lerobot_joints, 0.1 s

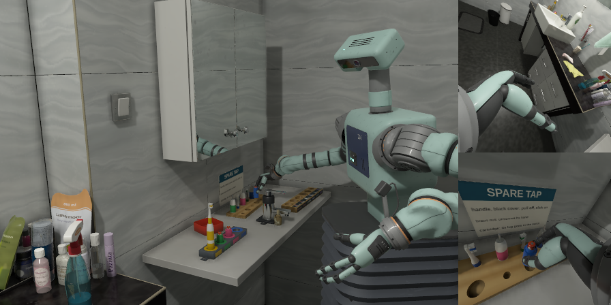R joints -23 55 20 87 46 -38 92, 334 -678 838, 56 14 -82, 26 -97 1, 11, tips 13 23 104, 12 55 105, 6 37 54. L joints -58 56 49 132 97 -38 96, 294 455 1034, 64 -68 -37, -52 -73 45, 81, tips 13 10 103, 18 -89 104, 3 -89 105. Torso joints 276. Base. Camera 510 1225 1401, -3 -98 -19, -100 3 -3
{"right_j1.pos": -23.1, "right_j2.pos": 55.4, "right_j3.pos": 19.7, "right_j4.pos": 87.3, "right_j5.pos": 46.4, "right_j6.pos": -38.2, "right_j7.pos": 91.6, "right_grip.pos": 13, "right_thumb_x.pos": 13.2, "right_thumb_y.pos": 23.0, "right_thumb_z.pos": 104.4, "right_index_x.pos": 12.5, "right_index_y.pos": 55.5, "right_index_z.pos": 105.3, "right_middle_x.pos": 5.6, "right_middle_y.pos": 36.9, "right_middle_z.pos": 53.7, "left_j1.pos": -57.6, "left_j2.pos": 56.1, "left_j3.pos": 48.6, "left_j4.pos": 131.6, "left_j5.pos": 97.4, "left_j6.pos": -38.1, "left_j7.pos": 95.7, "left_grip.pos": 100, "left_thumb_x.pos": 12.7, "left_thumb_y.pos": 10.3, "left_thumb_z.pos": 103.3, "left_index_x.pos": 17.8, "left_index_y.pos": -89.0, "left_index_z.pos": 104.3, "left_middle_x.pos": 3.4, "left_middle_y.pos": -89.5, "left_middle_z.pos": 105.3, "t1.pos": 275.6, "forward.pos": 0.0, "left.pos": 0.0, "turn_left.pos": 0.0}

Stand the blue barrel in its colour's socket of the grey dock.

{"right_j1.pos": -23.7, "right_j2.pos": 54.9, "right_j3.pos": 22.5, "right_j4.pos": 97.6, "right_j5.pos": 44.6, "right_j6.pos": -49.5, "right_j7.pos": 100.9, "right_grip.pos": 0, "right_thumb_x.pos": 13.9, "right_thumb_y.pos": 33.5, "right_thumb_z.pos": 101.8, "right_index_x.pos": 13.9, "right_index_y.pos": 45.7, "right_index_z.pos": 102.9, "right_middle_x.pos": 5.6, "right_middle_y.pos": 38.0, "right_middle_z.pos": 53.0, "left_j1.pos": -57.6, "left_j2.pos": 56.2, "left_j3.pos": 48.7, "left_j4.pos": 131.6, "left_j5.pos": 97.5, "left_j6.pos": -38.1, "left_j7.pos": 95.7, "left_grip.pos": 100, "left_thumb_x.pos": 12.7, "left_thumb_y.pos": 10.2, "left_thumb_z.pos": 103.3, "left_index_x.pos": 17.8, "left_index_y.pos": -89.0, "left_index_z.pos": 104.3, "left_middle_x.pos": 3.4, "left_middle_y.pos": -89.5, "left_middle_z.pos": 105.3, "t1.pos": 274.9, "forward.pos": 0.0, "left.pos": 0.2, "turn_left.pos": 0.0}
